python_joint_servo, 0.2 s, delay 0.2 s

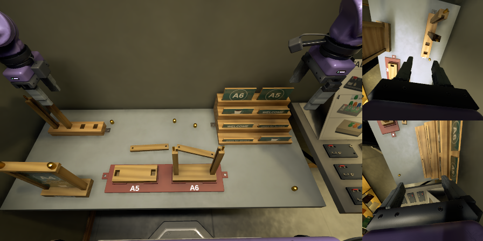R joints 156 58 33 103 86 106 -95, 468 -346 302, 0 0 -100, 100 0 0, 94. L joints 124 66 62 91 -38 -115 -30, 514 400 254, 0 -1 -100, 100 0 0, 50. Torso joints 729. Head -1 54. Camera 123 -1 655, 58 -1 -81, -2 -100 0
right.servo_j([2.725, 1.009, 0.571, 1.804, 1.495, 1.855, -1.658])
right.gripper.move(0.094)
left.servo_j([2.167, 1.154, 1.090, 1.590, -0.669, -2.004, -0.524])
left.gripper.move(0.050)
torso.move(0.729)
head.move(-0.016, 0.951)

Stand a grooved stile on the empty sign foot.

right.servo_j([2.726, 1.011, 0.569, 1.806, 1.494, 1.854, -1.658])
left.servo_j([2.074, 1.122, 1.146, 1.354, -0.700, -2.023, -0.707])
torso.move(0.730)
